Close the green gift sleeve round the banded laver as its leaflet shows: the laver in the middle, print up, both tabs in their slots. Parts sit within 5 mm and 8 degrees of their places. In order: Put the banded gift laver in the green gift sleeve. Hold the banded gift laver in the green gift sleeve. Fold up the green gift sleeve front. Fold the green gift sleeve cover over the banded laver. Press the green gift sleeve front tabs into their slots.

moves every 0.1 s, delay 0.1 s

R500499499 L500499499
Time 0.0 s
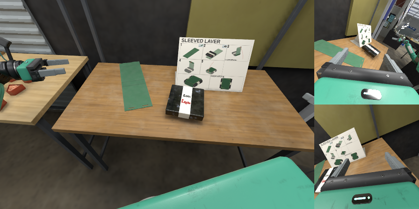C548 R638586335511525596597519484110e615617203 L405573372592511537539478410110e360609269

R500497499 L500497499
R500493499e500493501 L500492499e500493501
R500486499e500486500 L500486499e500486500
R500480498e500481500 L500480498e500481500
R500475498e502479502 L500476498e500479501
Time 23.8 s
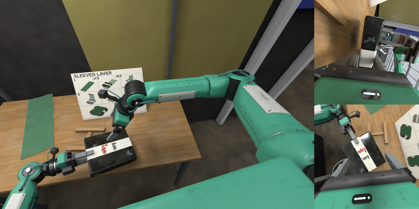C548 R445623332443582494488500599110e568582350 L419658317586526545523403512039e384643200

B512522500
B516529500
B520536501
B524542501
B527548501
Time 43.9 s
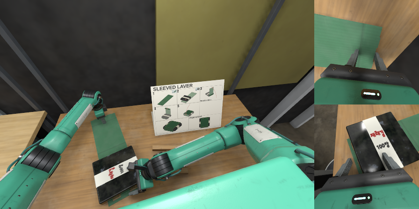C548 R462673293434575494479489597094e585620326 L406684386498600504455496589048e395618293

L501504495513500507506e484514477
L502504495513501507500e481508479
L502504495512501506500e485507482
L501502496504501502500
L500500499494501497510
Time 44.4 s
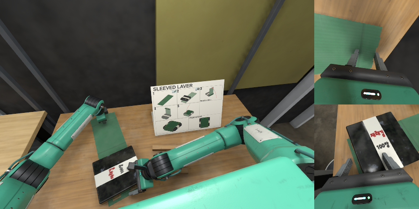C548 R462673293434575494479489597094e585620326 L406682385487596526457471585047e387624283

L499503501487501494507
L498505501484500492500
L499506500484500492500
L500506499486500493500
L502504496492500496500
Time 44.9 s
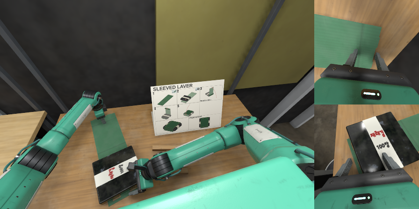C548 R462673293434575494479490597094e585620325 L405684386499600501455498589054e393618292

L503502493498500499500
L502501493504500502500
L501500495508500504500
L501499495510500506500
L502499495510500506500
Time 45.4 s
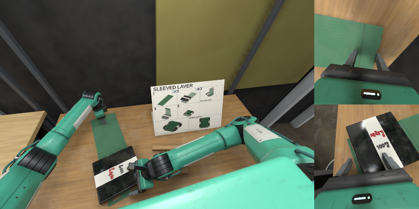C548 R462673292434575494479490597094e586620325 L406683384498600505455494589055e392618291

L502499495511501505500
L503498493510501504500
L505493490507501501500
L507488487504502495500
L508487484499502489500
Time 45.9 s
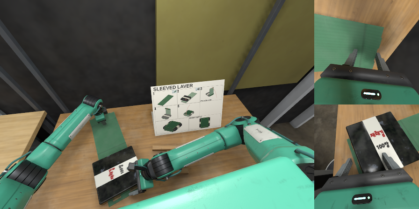C548 R462673292434575494479490597094e586620325 L407680383491597523456476587056e386623282

L509489482496502485500
L509493482495502483500
L510496481495502482500
L509499481497502482500
L509502482499501482500
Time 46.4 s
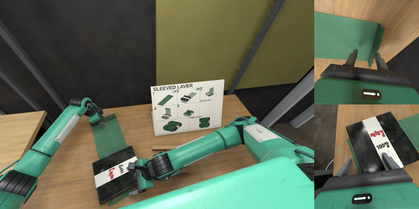C548 R462673293434575494479490597094e585620325 L410675376516597519455490589055e380625275

L508506482502501483500
L508512483505500484500
L507516486506500484500
L505517489506500485500
L502512494504500491500
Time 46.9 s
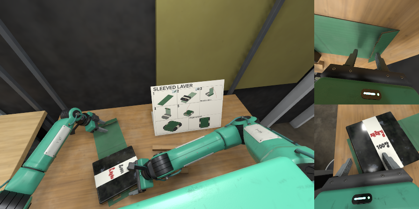C548 R462673293434575494479490597094e586620326 L414680368548584525455499589054e378632263

L500504498501500497497
L498492504500500500500
L495483510501500501492
L490483518
L488491522501500501482
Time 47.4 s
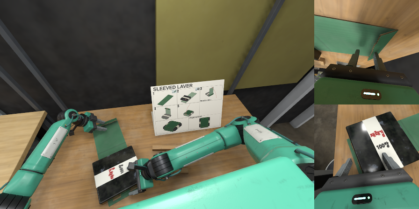C548 R462673293434575494479490597094e585620326 L413677370551581528455497589044e378633261

L487500524502500501500
L488505522503499501500
L492504513502499501500
hold
hold
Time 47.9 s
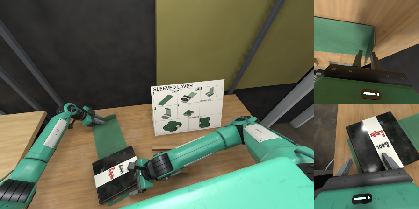C548 R462673293434575494479490597094e586620325 L407677380550581531455494589026e380629270

hold
hold
hold
L500500501
hold
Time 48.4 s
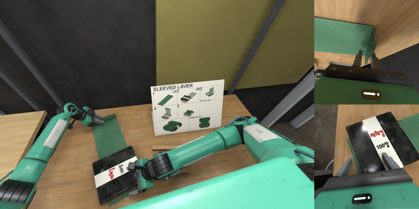C548 R462673293434575494479490597094e586620325 L407677380550581531455494589026e380629270

L500500501
hold
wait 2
L500499500500500500474
hold
hold
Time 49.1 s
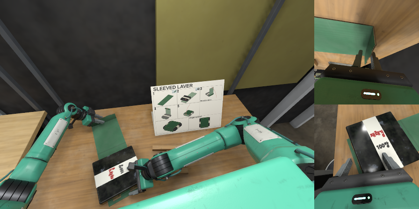C548 R462673293434575494479490597094e586620325 L407677380550581531455494589020e380629270

hold
L502490498504500502500
L504473495510500505500e491505481
L505462491514500507500e487506474
L506460488515500508500e486505473
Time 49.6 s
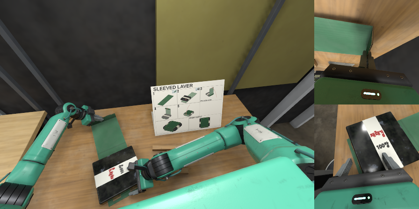C548 R462673293434575494479490597094e586620325 L408674380548580535455489589002e378630266

L508462485515501508500
L510463482515501507500
L511464480515501507500
L512466477515501507500
L513468475516501507500
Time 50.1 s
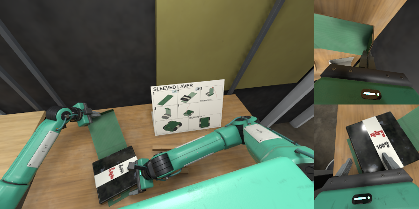C548 R462673293434575494479490597094e586620325 L412651372534572560459454579002e371632251

L514471474515501507500
L515474473515502507500
L515478473515502507500
L515481472516502507500
L515484472515501507500e506508466
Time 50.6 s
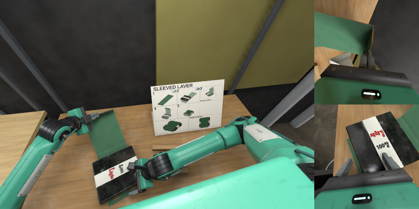C548 R462673293434575494479490597094e586620326 L418635358524555580469427560002e369635235

L515487473515501507500
L515489475514502507500e523516465
L516491476514502506500e558534458
L516493474515501507500e586539451
L514495475513500506538e579527454
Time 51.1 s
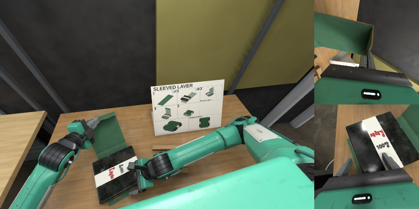C548 R462673293434575494479490597094e586620326 L425628346519536591480410540002e384645215

L508498485507500504500e545511474
L502501497502500501500
hold
hold
hold
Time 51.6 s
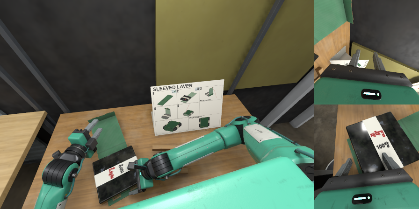C548 R462673293434575494479490597094e585620326 L429626338517523596487404525040e404652203

L495502500500502501513e491498500
L478508505500508504500e463488502
L461512510499514506526e437476504
L453514512499517507500e424463507
L455513511499517507512
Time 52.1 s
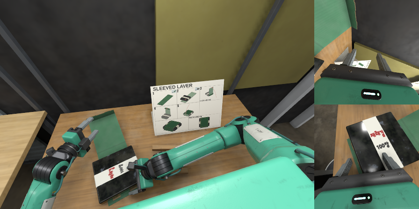C548 R462673293434575494479489597094e585620326 L423629340524524594493404527063e390647204

L461514511500515506500
R501508499 L464517511500514506509e442450516
R501497499 L468522513500515507500e473476519
R501485500 L475525516501516508505
R504483504496501502500 L484529519502516508500
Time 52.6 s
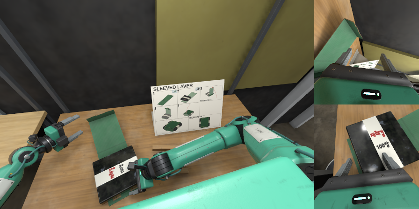C548 R463672293435576494479491597094e586620326 L399639347549530582515405526088e358624211

R509492510495502507477 L491533519503516508503
R513499513495502510500 L498538520504516509500
R512500514496502511462 L503541522504516509503
R511500514496502510500 L504543523504516509500
R511500514496502510475 L503542522503515509500
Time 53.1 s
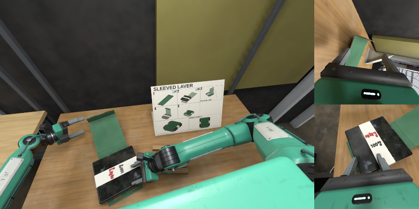C548 R466668297428569490482495598061e596615324 L394656357565534568533407515100e365632229

R511500514496502510500 L502527514502509506500
R511501513496502510500e517492494 L502509505501503503500
R507500508498502507500
R503499502
hold
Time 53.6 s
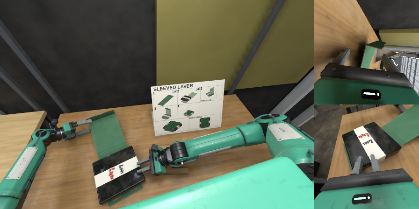C548 R471669305416553489487500599025e605611320 L395670364572538558544410504099e370634242

R500500500500500500475
hold
hold
hold
hold
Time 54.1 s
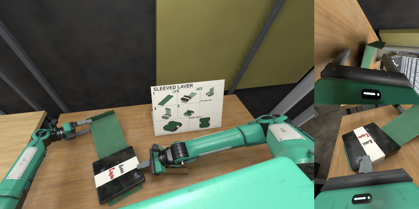C548 R471669305416553489487500599000e606611320 L395670365572538558544410504099e370634242

hold
hold
hold
L501499498
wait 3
R500502499 L514498507
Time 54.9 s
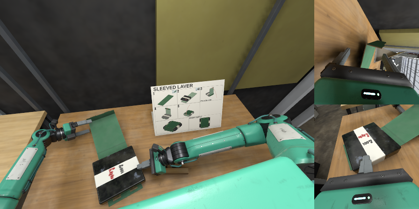C548 R471669305416553489487500599000e606611320 L395670364572538558544410504099e370634242

R500506499 L526495512501501500500
R501507499 L530482508504504503500
R501507499 L525468499509507506500
L520460489512510507500e494497494
L517459481513511508500e492496489
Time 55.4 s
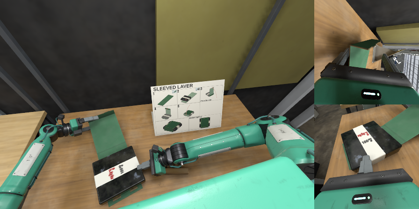C548 R471671305416552489487500599000e605612319 L406663367574538556548412496100e371634243

L516459477513510508500
L516461473513510509500
L518464470513511509500
L519467467513511509500
L520471463513510509500
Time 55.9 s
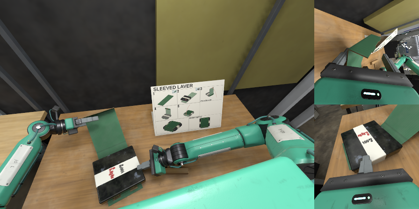C548 R471671305415552489487500599000e605612320 L415642355578538551558426466100e364630235

R501503499 L520475460513510509500
L521480458513511509500
L522484456513511510500e493493474
L523490455512510510500
L523494455512510510500
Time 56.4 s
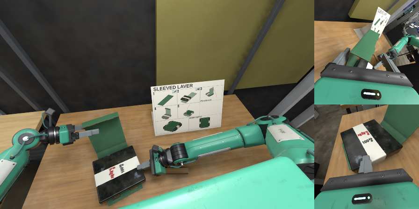C548 R471671305415552489487500599000e605612320 L426630334580540545561449439100e358625221

L522500455512511510500
L521504456512511510500
L520509457512510510500
L519513458512510510500
L518518458512511510500
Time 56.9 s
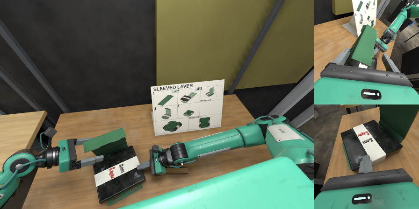C548 R471671306415552489487500599000e605612320 L436630312579546541556474421100e354618205

L518524458512511510500
L517531460511510510500
L516536463511510511500
L513542468512510511500
L511546473512510510500
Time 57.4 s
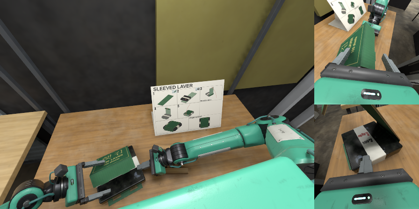C548 R471671306415552489487499599000e605612320 L445644291577552537542504409100e355613190

L510549479511510511500
L508547484510510510500
L505530491506507506500
L502510496
L500501499500500501500
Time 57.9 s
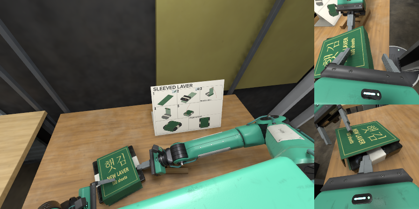C548 R471671306415552489487499599000e605612321 L450668279573558535521530407100e360616185

hold
hold
L498504501503503503500
L495508503506507507492
L494511504507508508500
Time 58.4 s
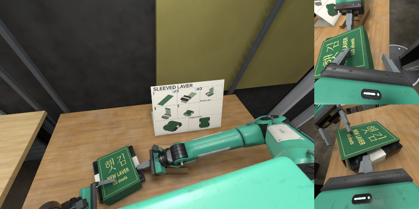C548 R471671306415552489487499599000e605612321 L450669279573559535520531407100e360616185

L495511503506507507492
L497509501504504504500
L499506500502502502500
L500503500
hold
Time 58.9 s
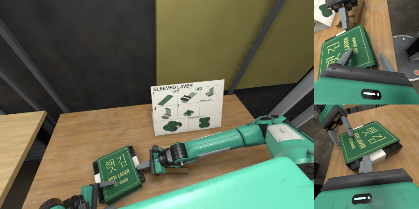C548 R471671306415552489487499599000e605612320 L447675281570563534505542410084e359617187

hold
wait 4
L500501500501501501500
L500502501502502501495
L500502502502503501500
L499502501502503502496
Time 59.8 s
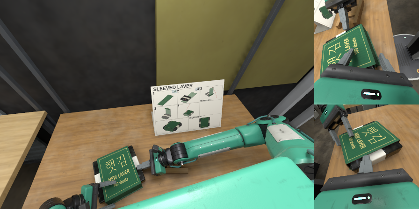C548 R471671306415552489487499599000e605612321 L447675281570563534503545411079e359617188

L499502501502503502500
L499502501502503502500
hold
L499502501
L499502501500500501500
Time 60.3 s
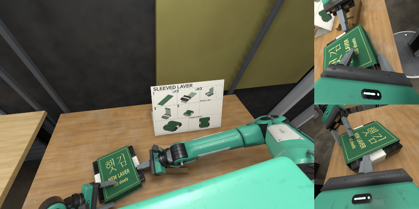C548 R471671306415552489487499599000e605612321 L447675282570563533498549413075e358617190

L499502501500500501496
hold
hold
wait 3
L499502501501501502500
L499502501502502502495
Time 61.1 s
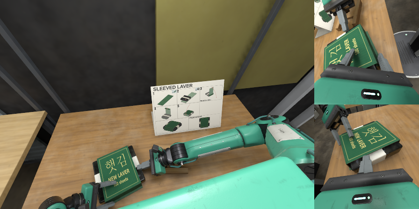C548 R471671306415552489487499599000e605612321 L447675282570563534498549413072e358617190

L498502501502502502500
hold
hold
hold
hold
R504494501500501498511 L502496498495496498508
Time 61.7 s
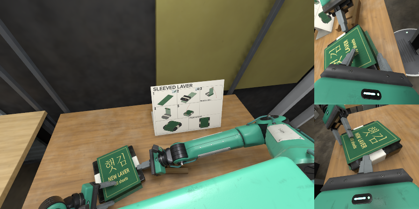C548 R471671306415552489487499599000e605612321 L446675282570563534495551414068e358617190

R508485503500501497534 L503490494491492496516
R512480505500500498500 L498481488489491497500
R516483507500500498528 L491476483489491499508e491479487
R518485508500500497500 L484472481489491500500e485469487
R519485509501500497525 L481470480489491501508
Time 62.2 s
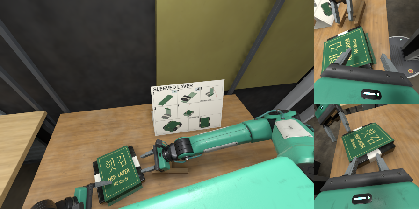C548 R477664308417555490488500599058e609606322 L444667277568566533510536407092e356612185

R519485509501500497500 L478469479489491501500
R517487508500500498500 L480470480490492501500
R510492504 L489481487494495500500
R504497501 L497494495498498500500
Re498496504 L500500499
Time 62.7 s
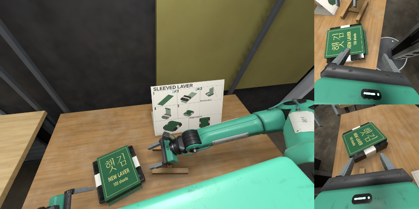C548 R484658312419558490488500599080e616594324 L435654268563572530521521405100e344586184

R500499499
hold
hold
hold
hold
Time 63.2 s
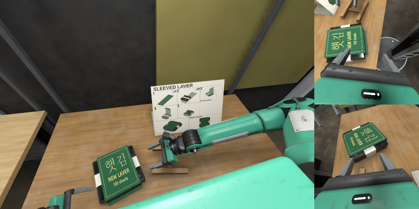C548 R484658312419558490488500599080e615592324 L435654268563572530522521405100e344586184

hold
hold
hold
hold
hold
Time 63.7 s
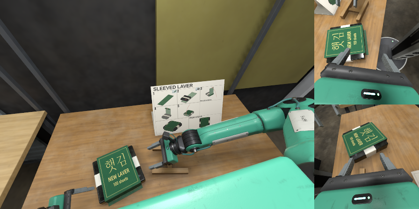C548 R484658312419558490488500599080e615593324 L435654268563572530522521405100e344586184

done
